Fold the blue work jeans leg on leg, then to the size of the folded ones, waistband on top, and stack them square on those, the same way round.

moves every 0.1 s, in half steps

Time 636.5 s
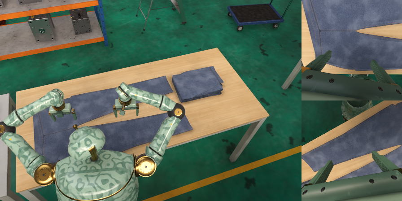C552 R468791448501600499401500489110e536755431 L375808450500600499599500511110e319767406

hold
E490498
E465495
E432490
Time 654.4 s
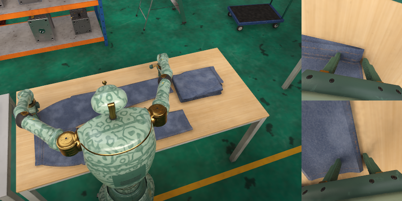C552 R524859585500600500467500595062e526787514 L304859492500600500467500594062e332778429

R500506500 L500508500
R500504500
hold
hold
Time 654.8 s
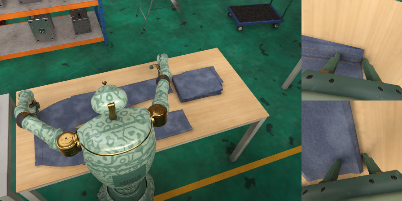C552 R524860585500600500467500595062e523788514 L304859492500600500467500594062e332779430

hold
R501500498 L501502498
R501504498 L501502498500500500500
R500504500 L500504500
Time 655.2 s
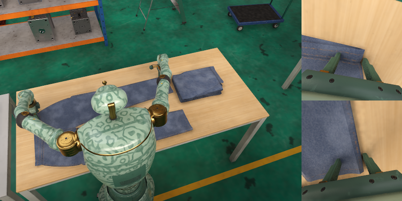C552 R524860585500600500468500595062e523788514 L304859492500600500467500594062e332779430

R500506500e472510501
hold
hold
hold
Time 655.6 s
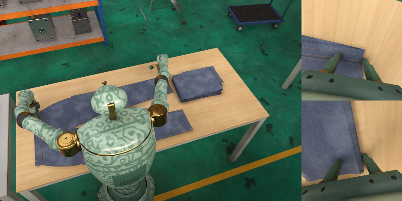C552 R524860585500600500468500595062e520789514 L304859492500600500467500594062e332779430

R501506498500500500494e522498499 L501504496500500500494
R501504496500500500488 L502504494500500500488e498492495
R502504494 L502504494
R501506496502500501494 L501504496502500501493
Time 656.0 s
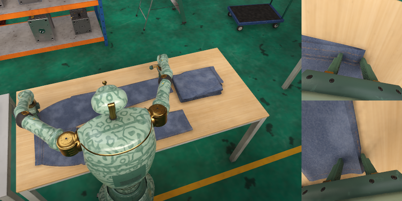C552 R524860584500600500468500595044e526788514 L305859491500600499467501594043e332778430

R502504494 L502504494
R504504495500500500494 L502504494500500500494
R504504495 L501504492
R502504494500500500494 L501504492502500501494
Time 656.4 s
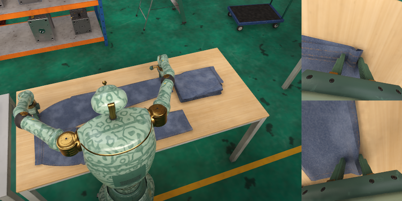C552 R525860583500600499468501595031e530787513 L305859490500600500467500594031e331777428

R504504493 L503504492
R504504493502500501494 L503504492500500500494
R502504494 L501504492
R502504494500500500494 L500504494500500500494
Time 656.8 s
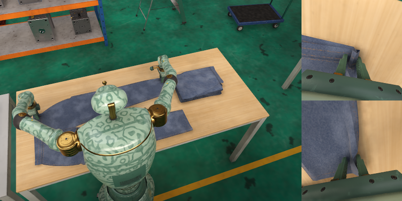C552 R525860581500600500468500595025e534786512 L305859489500600500467500594025e330777426

R503504492 L501504492
R504506493500500500494 L501504492500500500494
R504504493 L501504492
R504504495500500500494 L500504494499500502493
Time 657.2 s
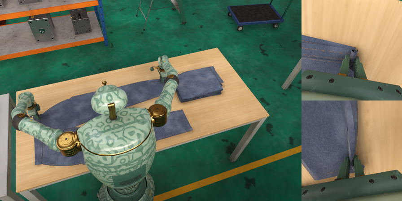C552 R526860580500600500468500595013e537785511 L306859488501600500467500594013e329776425

R504504493500500500494 L501504492499500502493
R504506493 L501504492
L501504492
hold
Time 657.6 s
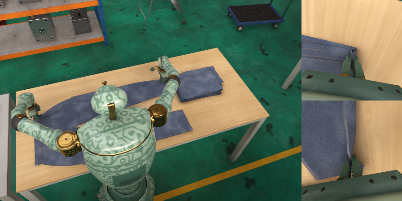C552 R526860579499600500468500595006e539785511 L306859487500600500467500594008e329776424

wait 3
R503496497 L499498496
R503486497 L499490496
R503472497 L498480495
R504458495 L498472493
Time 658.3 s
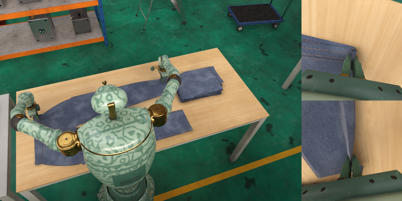C552 R526857579500600500467500595005e541783510 L306857487500600500467500594007e328774423

R505450491 L501466492
R505444491 L501462490
R506440487 L502458488
R511436481 L501454484
